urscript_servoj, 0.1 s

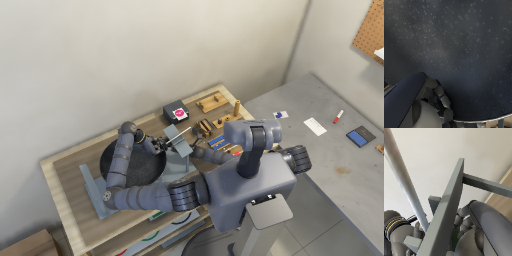R joints 27 -2 -53 60 164 -36 -34, 496 212 177, -27 87 42, 95 31 -4, 0, tips 17 35 107, 19 53 108, 7 45 63, -10 43 56, -22 42 51. L joints 38 50 -33 98 96 -98 169, 488 211 181, 28 -82 -50, 69 -18 70, 0, tips 18 -36 106, 19 -54 108, 6 -44 68, -9 -41 61, -21 -40 55. Torso joints 730. Base. Camera -417 386 1478, 58 -22 -78, -33 -94 2
servoj([0.4774, -0.0389, -0.9246, 1.0405, 2.8569, -0.6283, -0.5949]) # right
rq_move(255) # right
set_thumb([0.017, 0.035, 0.107]) # right
set_index([0.019, 0.053, 0.108]) # right
set_middle([0.007, 0.045, 0.063]) # right
set_ring([-0.010, 0.043, 0.056]) # right
set_little([-0.022, 0.042, 0.051]) # right
servoj([0.6715, 0.8681, -0.5766, 1.7099, 1.6694, -1.7030, 2.9574]) # left
rq_move(255) # left
set_thumb([0.018, -0.036, 0.106]) # left
set_index([0.019, -0.054, 0.108]) # left
set_middle([0.006, -0.044, 0.068]) # left
set_ring([-0.009, -0.041, 0.061]) # left
set_little([-0.021, -0.040, 0.055]) # left
set_torso([0.730])
set_base([0.000, 0.000, 0.0000])

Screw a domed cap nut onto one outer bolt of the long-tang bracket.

servoj([0.4757, -0.0371, -0.9262, 1.0500, 2.8558, -0.6209, -0.5944]) # right
rq_move(254) # right
set_thumb([0.019, 0.040, 0.105]) # right
set_index([0.020, 0.048, 0.105]) # right
set_ring([-0.010, 0.043, 0.055]) # right
set_little([-0.021, 0.042, 0.052]) # right
servoj([0.6271, 0.9334, -0.5826, 1.8794, 1.4813, -1.5897, 2.7640]) # left
set_thumb([0.018, -0.040, 0.105]) # left
set_index([0.020, -0.051, 0.106]) # left
set_ring([-0.010, -0.042, 0.060]) # left
set_little([-0.021, -0.040, 0.054]) # left
set_base([0.000, 0.000, 0.0002])
